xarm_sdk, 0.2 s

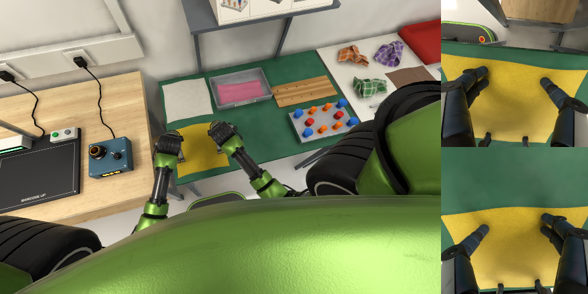R 421 -94 817, -1 0 -100, -100 0 1, 87, tips 0 -52 146, 12 52 146, -12 51 147. L 425 101 817, -1 0 -100, 100 0 -1, 87, tips 0 53 146, 12 -51 147, -12 -51 147. Base. Head -15 69. Camera 86 -14 1630, 35 -9 -93, -26 -97 0
right.set_servo_cartesian([421.3, -93.7, 816.9, 179.5, 0.0, -89.9])
right.set_gripper_position(585)
right.move_thumb(0.0, -52.4, 145.7)
right.move_index(11.5, 51.6, 146.4)
right.move_middle(-11.5, 51.5, 146.6)
left.set_servo_cartesian([425.5, 101.4, 817.0, -179.5, -0.2, 89.8])
left.set_gripper_position(586)
left.move_thumb(0.0, 52.8, 145.9)
left.move_index(11.5, -51.4, 146.8)
left.move_middle(-11.5, -51.1, 146.6)
base.move(0.0, 0.0, 0.0)
head.move(-14.9, 68.7)

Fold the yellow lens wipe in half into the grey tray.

right.set_servo_cartesian([421.0, -93.8, 815.4, 179.3, 0.0, -89.9])
right.set_gripper_position(531)
right.move_thumb(0.0, -46.5, 145.6)
right.move_index(11.5, 46.5, 146.4)
right.move_middle(-11.5, 47.4, 146.6)
left.set_servo_cartesian([425.1, 101.7, 815.5, -179.4, -0.1, 89.8])
left.set_gripper_position(552)
left.move_thumb(0.0, 49.0, 145.8)
left.move_index(11.5, -48.2, 146.8)
left.move_middle(-11.5, -47.1, 146.6)
base.move(0.0, -0.2, 0.0)
